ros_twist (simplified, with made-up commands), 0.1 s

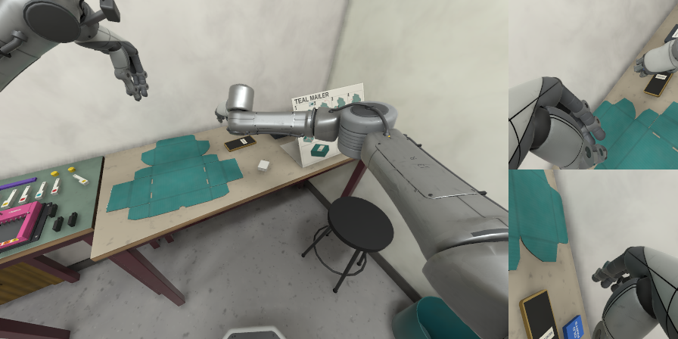R 841 58 1034, 50 -25 -83, 58 81 10, 104, tips 9 -10 133, 25 112 135, 6 113 135, -11 113 131. L 619 267 1253, 0 0 -100, -100 0 0, 5, tips 17 -40 134, 24 -61 135, 7 -61 135, -11 -62 131. Base. Camera 140 -2 1429, 73 -3 -69, -5 -100 0

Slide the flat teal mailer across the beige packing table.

right_twist: {linear: {x: -0.070, y: -0.036, z: -0.068}, angular: {x: -0.02, y: 0.75, z: -0.76}}
right_gripper: {position: 0.104}
right_thumb: {thumb_x: 0.000, thumb_y: 0.000, thumb_z: 0.000}
right_index: {index_x: 0.000, index_y: 0.000, index_z: 0.000}
right_middle: {middle_x: 0.000, middle_y: 0.000, middle_z: 0.000}
right_ring: {ring_x: 0.000, ring_y: 0.000, ring_z: 0.000}
left_twist: {linear: {x: 0.000, y: 0.000, z: 0.000}, angular: {x: 0.00, y: 0.00, z: 0.00}}
left_gripper: {position: 0.005}
left_thumb: {thumb_x: 0.000, thumb_y: 0.000, thumb_z: 0.000}
left_index: {index_x: 0.000, index_y: 0.000, index_z: 0.000}
left_middle: {middle_x: 0.000, middle_y: 0.000, middle_z: 0.000}
left_ring: {ring_x: 0.000, ring_y: 0.000, ring_z: 0.000}
cmd_vel: {linear: {x: 0.000, y: 0.000}, angular: {z: 0.00}}
